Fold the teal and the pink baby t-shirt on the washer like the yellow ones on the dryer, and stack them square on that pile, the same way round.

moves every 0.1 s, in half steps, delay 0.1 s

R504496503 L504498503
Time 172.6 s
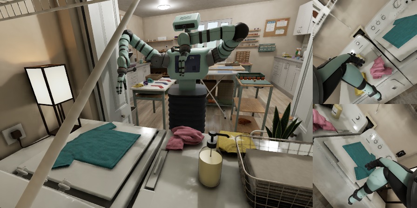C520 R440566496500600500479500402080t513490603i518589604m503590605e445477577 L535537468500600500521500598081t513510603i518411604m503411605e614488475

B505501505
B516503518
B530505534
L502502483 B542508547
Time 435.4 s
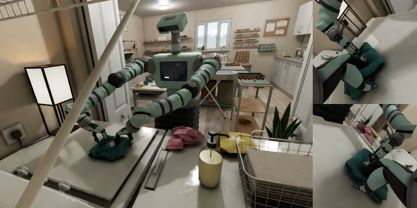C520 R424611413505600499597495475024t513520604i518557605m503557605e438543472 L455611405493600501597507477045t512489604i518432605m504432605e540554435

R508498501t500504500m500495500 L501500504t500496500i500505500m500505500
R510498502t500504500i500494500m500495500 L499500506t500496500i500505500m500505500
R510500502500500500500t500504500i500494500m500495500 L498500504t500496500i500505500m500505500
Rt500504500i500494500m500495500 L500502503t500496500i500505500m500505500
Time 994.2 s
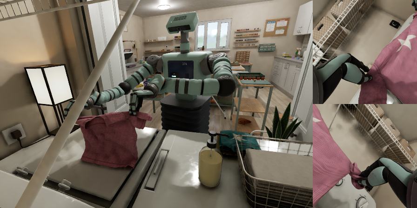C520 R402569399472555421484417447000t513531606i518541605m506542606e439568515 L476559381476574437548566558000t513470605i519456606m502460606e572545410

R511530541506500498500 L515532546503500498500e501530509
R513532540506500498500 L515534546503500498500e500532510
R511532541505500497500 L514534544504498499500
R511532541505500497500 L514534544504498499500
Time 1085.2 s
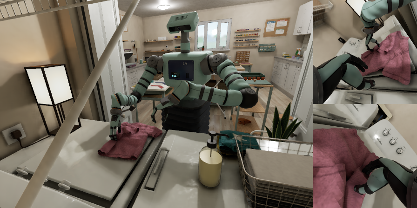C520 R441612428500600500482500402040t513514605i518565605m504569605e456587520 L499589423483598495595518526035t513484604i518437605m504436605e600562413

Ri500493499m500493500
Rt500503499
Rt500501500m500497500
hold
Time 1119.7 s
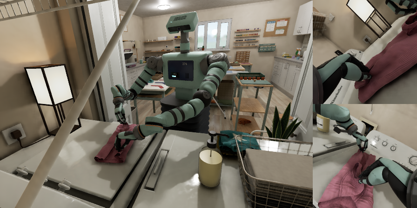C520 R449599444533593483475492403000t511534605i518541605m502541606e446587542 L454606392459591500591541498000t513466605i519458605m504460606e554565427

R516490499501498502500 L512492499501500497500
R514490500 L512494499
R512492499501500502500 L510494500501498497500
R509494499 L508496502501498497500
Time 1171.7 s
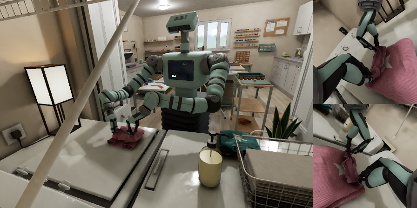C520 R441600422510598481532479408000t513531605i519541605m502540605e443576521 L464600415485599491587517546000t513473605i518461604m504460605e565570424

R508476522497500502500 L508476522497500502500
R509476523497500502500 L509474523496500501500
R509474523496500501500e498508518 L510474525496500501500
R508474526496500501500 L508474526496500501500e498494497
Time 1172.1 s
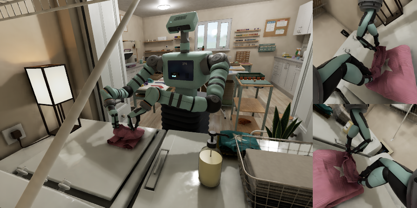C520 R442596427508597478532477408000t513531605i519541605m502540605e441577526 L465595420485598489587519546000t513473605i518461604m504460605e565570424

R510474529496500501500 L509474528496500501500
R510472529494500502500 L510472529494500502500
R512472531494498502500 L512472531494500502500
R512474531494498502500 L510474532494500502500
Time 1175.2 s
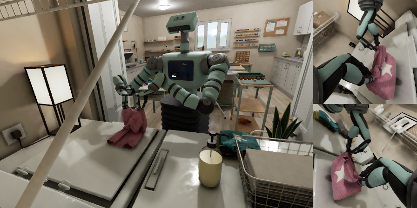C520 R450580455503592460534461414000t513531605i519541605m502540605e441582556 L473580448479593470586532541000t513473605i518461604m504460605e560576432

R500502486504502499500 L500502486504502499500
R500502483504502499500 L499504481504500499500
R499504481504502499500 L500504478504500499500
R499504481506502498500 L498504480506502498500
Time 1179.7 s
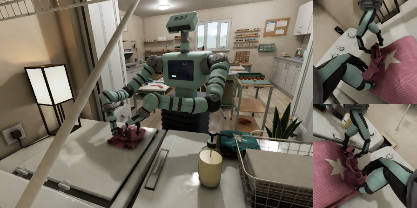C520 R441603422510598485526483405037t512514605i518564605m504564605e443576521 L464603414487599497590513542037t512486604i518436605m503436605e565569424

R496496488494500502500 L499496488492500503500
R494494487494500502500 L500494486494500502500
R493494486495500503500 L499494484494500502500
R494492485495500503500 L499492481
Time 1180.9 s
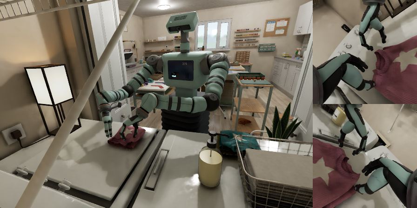C520 R436599415506598481520480404037t512514605i518564605m504564605e444573515 L462600405486599491584516551037t512486604i518436605m503436605e562568424

R499486498515516497500 L502486499512478496500
R500484500512514496500 L504486499512478496500
R500484500512514496500 L504486499509476496500
R500484500515514497500 L503484501509476496500
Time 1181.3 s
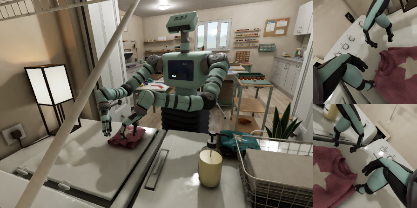C520 R436597415508599490508490401037t512514605i518564605m504564605e443569512 L463597405490599498575509566037t512486604i518436605m503436605e559567426

R500482500515514497500 L504482499512478496500
R502482499512514496500 L504482499512478496500
R502484499510514498500 L504484499509480496500
R501490502509510499500 L504490499506488498500
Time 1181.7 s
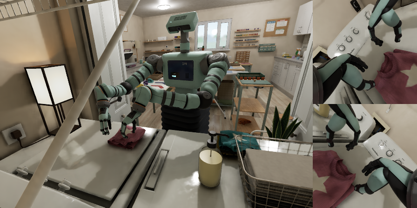C520 R435594414510599500497500400037t512514605i518564605m504564605e443565509 L463595405493600505562501578037t512486604i518436605m503436605e554565427

L504494502
hold
hold
R506498501t500498500i500502500m500503500 L503498501t500502500i500497500m500497500
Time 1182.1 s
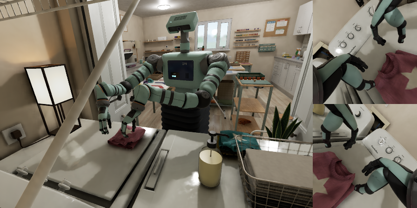C520 R435594415511599503493504400037t512514605i518564605m504564605e443564507 L463594405493599508558498581037t512486604i518436605m503436605e553565428

R509500499t500492500i500508500m500508500 L504502499t500508500i500492500m500492500
R509502499499498498500t500491500i500509500m500509500 L506504501501498502500t500509500i500491500m500491500
R509504499501498497500 L506504501503498501500
R510504498 L506504501503500501500e504496495
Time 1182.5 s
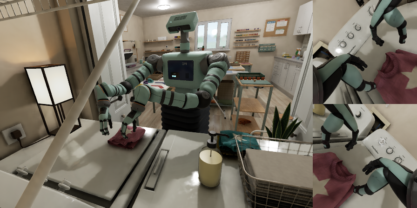C520 R436594414511599503494504400050t512508605i518571605m504571605e443564507 L464595405493599508558498582050t512492604i518429605m503429605e554565428

R510506498502500499500 L506506501
R512508499 L504508499504500502500
R512510499501498497500 L504510499
R512510499501498497500 L506512501503500501500
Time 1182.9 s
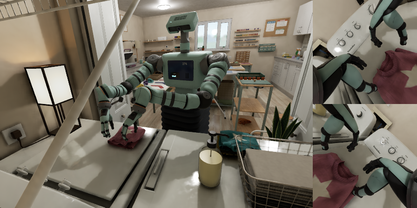C520 R438596413513599504494505400056t512505605i518573605m504574605e444565506 L464597404492599510557496582056t512495604i518427605m503427605e555565427

R509512499501500497500 L506514501503500501500
R507512500501500497500 L504514502504500502500
R506514501 L503514501
R506514501 L503514501
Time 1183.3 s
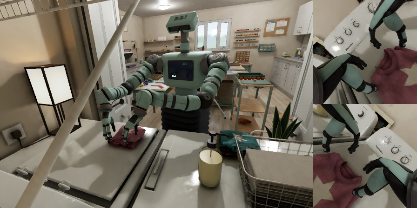C520 R440600413515599505495505400056t512505605i518573605m504574605e445566506 L465600404491599513557495582056t512495604i518427605m503427605e556567428

R503516501 L502516503
R503516501 L502516503
R504516502 L501516502
R504516502 L503516501
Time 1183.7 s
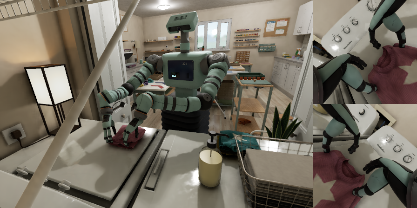C520 R440604413515599505495506400056t512505605i518573605m504574605e446567505 L465604404491599513557495582056t512495604i518427605m503427605e556568428

R504516502 L503516501
R501514502 L501514502
R501512502 L501512502
R503510501 L503510501
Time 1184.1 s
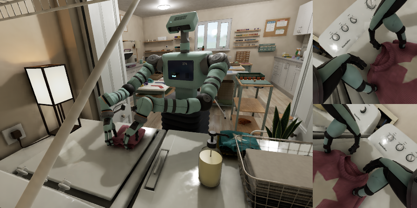C520 R440608413515599505495506400056t512505605i518573605m504574605e447568506 L464608404491599513558494582056t512495604i518427605m503427605e556569429

R504508502 L504508502
R502504503
hold
hold
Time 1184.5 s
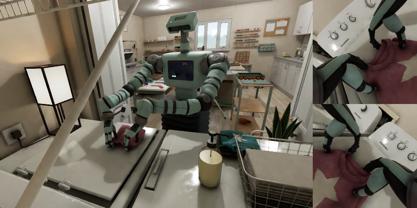C520 R440611413515599505495506400056t512505605i518573605m504574605e448569506 L465611404491599513558494582056t512495604i518427605m503427605e556570430

R503496501t501500500
hold
R503498501 L498500501
R504502502 L497504502
R502502503 L498504504
R502502503 L498504504
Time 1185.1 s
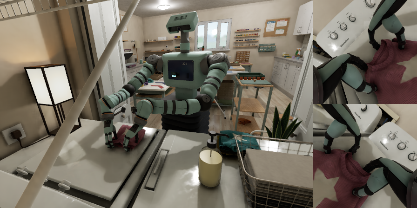C520 R440611413515599505495506400056t513505605i518573605m504574605e448569505 L464611404491599513557494582056t512495604i518427605m503427605e556570430

R504504502 L498504504t501499500
hold
R501502502 Lm501500501
hold
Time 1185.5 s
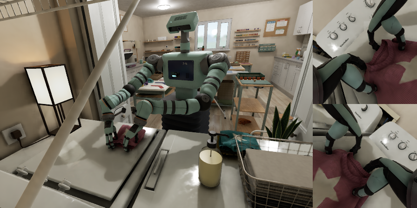C520 R441612413515599505495506400056t512505605i518573605m504574605e449569505 L464612405491599512557495582056t512495604i518427605m503427605e555570431

R501504502500500500500
L499504503
Rt501501499m499500500 Lm501499501
hold
Rt501501500
hold
Lt500499501
R499504503
Rt501504500i500497500m500498500 Lt500497500i500502500m500501501
R499504503502500499500t500507500i500494500m500495500 L502502503503500498500i500505500m500505501
R501504504504500499500i500494500 L502502503505500497500m500505500
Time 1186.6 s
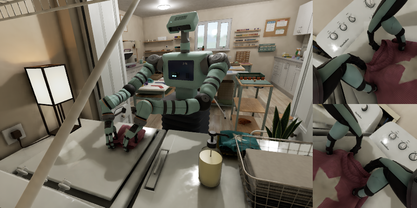C520 R441612413515599505495506400055t512505604i518573605m503573605e449569505 L463612405491599512557495582055t513494605i518427605m504427605e555570431

R501502504i500494500m500495500 L502502503t500496500i500505500
R501502504504500499500t500506500i500495500m500495500 L503504505505500497500t500495500i500505500m500505500
R500502507504502499500i500495500 L505502507505500497500i500505500m500505500
R502504506504502499500t500505500i500495500m500496500 L505502507505500497500t500496500i500505500
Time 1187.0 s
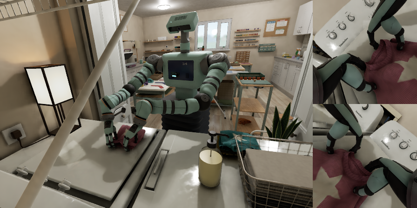C520 R441612413515599508496508400045t513509604i518565605m503569605e449569504 L463612405493599514557492582047t513491605i518433605m504430605e554569431

R502502506504500499500t500505500i500496500m500496500 L503502505506500498500t500496500i500505500m499505500
R502502506504500499500i500496500m500496501 L505502504506500498500t500496500i500505500m499504501
R502502506504500499500t500505500i500496500m500496501 L505502504505500497500t500496500i500505500m500504501
R502502506506500501500i500496500m500496501 L505502504t500496500i500505500m500504501
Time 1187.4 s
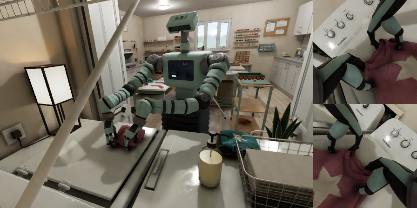C520 R441612414516598510495511401037t513513604i518560605m504564604e449568504 L464612406494598517557489581037t512487605i518439605m503434605e554569431

R502504506t500504500i500496500m500496500 L503504505505500497500t500495500i500505500m500504500
R502502506504500499500t500504500i500496500m500496500 L503504505t500495500i500506500m500505500
R500502507504500499500t500505500i500496500m500496500 L505502507505500497500t500495500i500506500
R499502506504500499500i500495500m500497501 L506502505505500497500t500495500i500506500m500504501
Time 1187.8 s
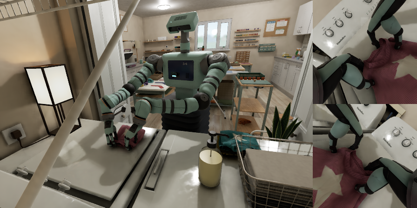C520 R441612415516598513495514401029t512516604i518555605m504560604e449568503 L464612406496598520557486581028t512482605i518445606m504439605e553569431

R501500504504500499500t500505500i500495500m500497501 L505502504505500497500t500494500i500506500m500503501
R502502506506500501500t500505500i500495500m500497501 L503502505t500494500i500507500m500504501
R502502506t500505500i500495500m500496500 L503504505503500498500t500494500i500507500m500504501
Rt500506500i500494500m500496501 Lt500494500i500508499m500504501
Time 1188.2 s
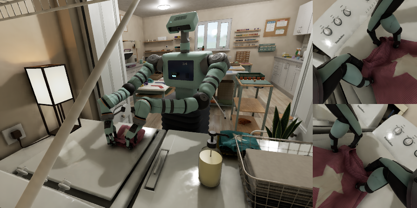C520 R441612415516597516495517402021t513519605i518550606m504555605e449567503 L465612407498598522557483580017t513477605i518452606m504444605e553568431

Rt500506500i500494500m500496501 L502502503t500493500i500508498m500504501
Rt500507499i500493499m500495500 Lt500492499m500504500
Rt500507500i500493499m500494500 Lt500496499i499506498m500504500
Rt500503499i499493498m500494499 Li499503499m500505500
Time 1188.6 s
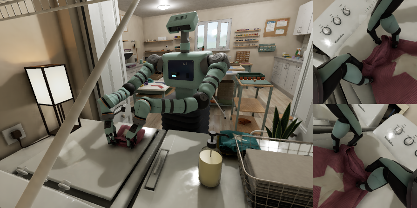C520 R441612416515597517495518402013t513522605i518545606m504551606e449567503 L465612407498597523557482580009t513474606i519457606m504450605e552568431

Rm500494499
Rm500494500 Lm500505500
Rm500495500 Lm500505500
Rm500494499 Lm500505500
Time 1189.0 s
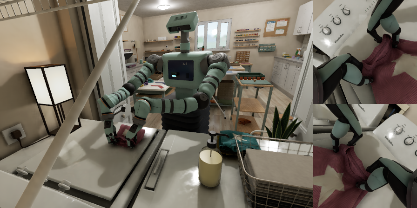C520 R441612416515597517495518402008t513521605i518540605m504544606e449566502 L465612407498597523557482580007t513475606i518457606m504454605e552568431

Rt500505499m500498499 Lm500506500
Rt500509499i500496499m500498499 Lt500493499i500503499m500502500
Rt501518495i499490496m500496497 Lt501484495i499510496m500503497
Rt502526491i498485493m500493496 Lt502474491i498515493m500506496
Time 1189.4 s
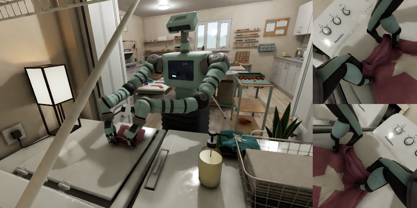C520 R441612416515597517495518402006t513522605i518540605m504542606e449567502 L465612407498597523557482580005t513476606i518458606m504459606e552568431

Rt502528490i496485492m501491496 Lt503470488i497518491m501508495
Rm501492496 Lm501508496
Ri497485492 Lt503471488
Rt502528489m499492496
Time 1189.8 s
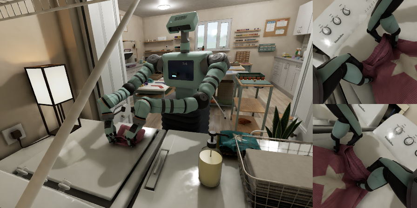C520 R441612416515597517495518402002t513524605i518538604m505540605e449566502 L465612407498597523557482580002t513473605i518459605m505459605e552568431

Rm501491496
hold
Rt503528489
Rt503529489
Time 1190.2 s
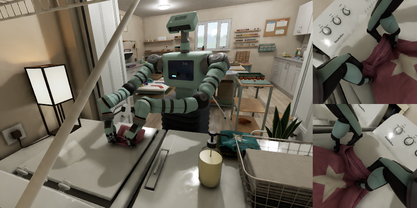C520 R441612416515597517495518402001t513525605i518539604m502539605e449566502 L465612407498597523557482580002t513473605i518459605m505459605e552568431

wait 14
L503502501
R501500502
hold
R501502502
L501504502
hold
L503502501
hold
hold
hold
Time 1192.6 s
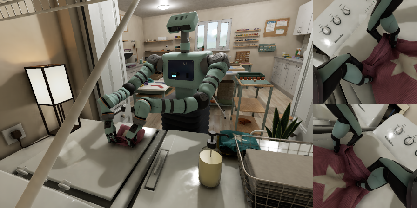C520 R441612416515597517495518402001t513525605i518539604m502539605e449566502 L465612407498597523557482580002t513473605i518459605m505459605e552568431

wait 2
R501496502 L501498502498500501500
R501492502497500499500 L501492502
R501486502496500501500 L504486502496500501500
R501482504497500502500 L503482505494500502500
R503478508495500503500 L503478505495500503500
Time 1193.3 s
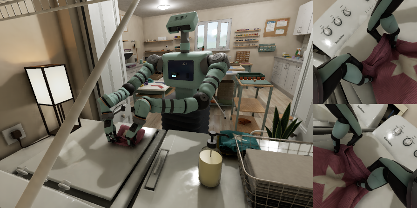C520 R441610415515598516495517402001t513525605i518539605m502539605e448567503 L465611407498598522557483580002t513473605i518459605m505459605e553569431

R505476507494500502500 L505476504496500501500
R505476507494500502500 L505476507494500502500
R505476507494500502500 L505476507494500502500
R505476507494500502500 L505476507494500502500
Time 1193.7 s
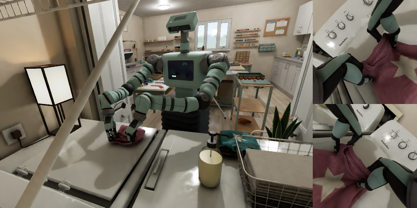C520 R441606416514598512495513401001t513525605i518539605m502539605e446568506 L465606408496598518557488581001t513473605i518459605m505459605e554569430

R505476507494500502500 L506476508492500503500
R504478509492500503500 L505478511492500503500
R505478511492500503500 L505478511494500502500
R505480511494500502500 L505480511494500502500
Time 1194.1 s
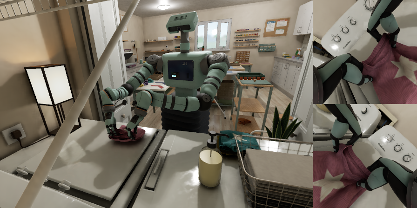C520 R441602418512599507495507400001t513525605i518539605m502539605e444569510 L466602409495599512557493582001t513473605i518459605m505459605e556569430

R505482511494500502500 L505482511494500502500
R505484511494500502500 L505484511495500503500
R505486511496500501500 L507484510495500503500
R506486508496500501500 L506488508496500501500
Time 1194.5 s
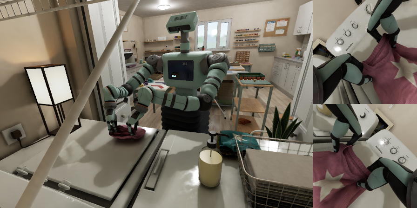C520 R442598420510599502495502400001t513525605i518540605m502539605e443570513 L466598411493599508557498582001t513473605i518459605m505459605e556570430

R505490507 L503490508496500501500
R503494505498500501500
L504496502
hold
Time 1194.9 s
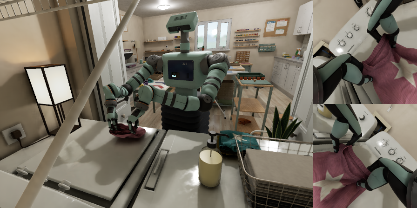C520 R442597421510600499494500400001t513525605i518540605m502539605e442571515 L467597413492600505557500582001t513473605i518459605m505459605e557571430

hold
hold
hold
R503492505 L503494505
R505490507498500501500 L503490508498500501500
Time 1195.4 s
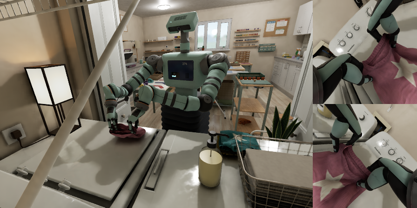C520 R442597421510600499495500400001t513525605i518540605m502539605e442571515 L467597413492600505557500582001t513473605i518459605m505459605e557571430

R506488508496500501500 L504488509
R505486511 L506486508498500501500
R505486511498500501500 L507486510497500502500
R505486511497500502500 L505486511
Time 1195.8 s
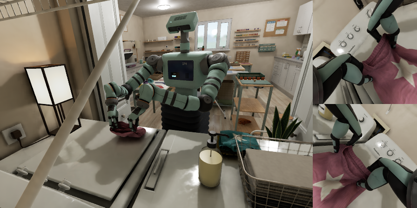C520 R443594423509600497494498400001t513525605i518540605m502539605e441572517 L467595414491600504557502582001t513473605i518459605m505459605e557571430

R507484510 L505484511496500501500
R506484513497500502500 L505482511496500501500
R506482513496500501500 L506482513497500502500
R506482513496500501500 L507482514497500502500
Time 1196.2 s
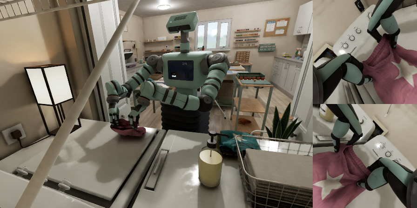C520 R444592425508600495495495400001t513526605i518540605m502539605e440572520 L468592416490600501557505582001t513473605i518459605m505459605e557572430

R507480514497500502500 L507480514496500501500
R509480516497500502500 L507480514496500501500e499496496
R509480513496500501500 L507478514497500502500
R507478514496500501500 L507478514497500502500
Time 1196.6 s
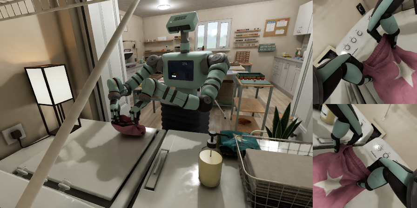C520 R445588428507599492494492400001t513526605i518540605m502539605e439572523 L469588419489599498557508582001t513473605i518459605m505459605e557572430

R509476516497500502500 L509478516496500501500e499494498
R510478518496500501500 L507478517496500501500e500488493
R508478519494500502500 L508478519494500502500e499484488
R508476519 L509476520e499490491
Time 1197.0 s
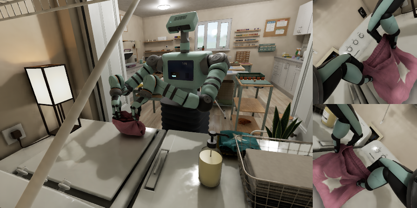C520 R446584431506599488495488401001t513526605i518540605m502539605e438572526 L470584422488599494557512581001t513473605i518459605m505459605e557571430

R509474520497500502500 L509476520497500502500
R508474519494500502500 L508476519496500501500
R507474514 L507474514496500501500
R508474512497498502500 L507474510497500502500
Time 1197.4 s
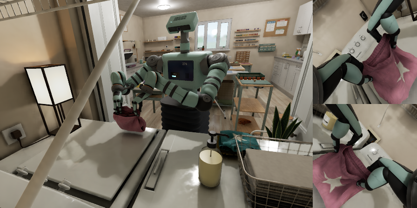C520 R447579435504599484494484401001t513526605i518540605m502539605e436572529 L471579426487599491557515581001t513473605i518459605m505459605e556570429

R508472504497498502500 L508472504497500502500e497488495
R506470498 L507470500e498478487
R505468494 L507468495498498501500e496472481
R504468492498498501500 L505468494e496476483
